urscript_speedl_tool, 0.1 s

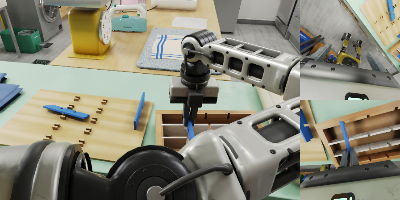R 107 414 488, 0 100 1, 100 0 1, 5. L -411 149 309, 0 100 0, 91 0 40, 110. Camera 505, 1 58 81, 100 -1 0

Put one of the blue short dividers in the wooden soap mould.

speedl(in_tool([-0.001, -0.001, 0.029, 0.00, 0.00, 0.00]), a=5) # right
rq_move(254) # right
speedl(in_tool([0.000, 0.000, 0.000, 0.00, 0.00, 0.00]), a=5) # left
rq_move(0) # left
